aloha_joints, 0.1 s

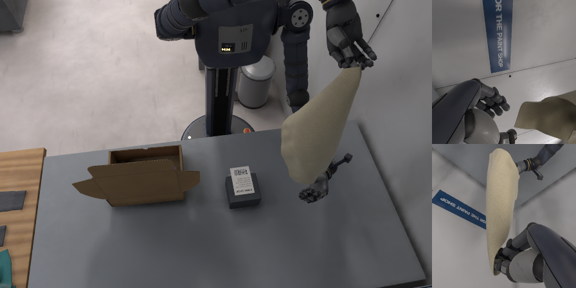R joints 138 -10 -86 50 91 -78 -114, 580 146 724, 99 14 0, -4 26 -97, 0, tips 19 44 125, 22 55 127, 7 43 124, -13 47 122, -27 49 109. L joints 26 7 6 59 127 -62 1, 642 160 247, -1 -82 57, -100 0 -1, 31, tips 15 -24 124, 21 -70 126, 4 -70 125, -12 -71 121, -27 -72 110. Torso joints 799. Base. Camera 986 -214 1196, -49 9 -87, 14 99 3
[0.461, 0.115, 0.100, 1.028, 2.224, -1.091, 0.022, 0.32, 0.015, -0.024, 0.124, 0.021, -0.070, 0.126, 0.004, -0.070, 0.125, -0.012, -0.071, 0.121, -0.027, -0.072, 0.110, 2.410, -0.170, -1.498, 0.869, 1.593, -1.355, -1.991, 0.00, 0.019, 0.044, 0.125, 0.022, 0.055, 0.127, 0.007, 0.043, 0.124, -0.013, 0.047, 0.122, -0.027, 0.049, 0.109, 0.799, 0.000, 0.000, 0.000]

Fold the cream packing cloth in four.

[0.453, 0.094, 0.081, 1.092, 2.198, -1.034, 0.053, 0.32, 0.015, -0.024, 0.124, 0.021, -0.070, 0.126, 0.004, -0.070, 0.126, -0.012, -0.071, 0.121, -0.027, -0.072, 0.110, 2.410, -0.170, -1.498, 0.869, 1.592, -1.355, -1.992, 0.00, 0.020, 0.077, 0.107, 0.019, 0.033, 0.117, 0.005, 0.038, 0.120, -0.013, 0.047, 0.122, -0.028, 0.049, 0.109, 0.799, 0.000, 0.000, 0.000]
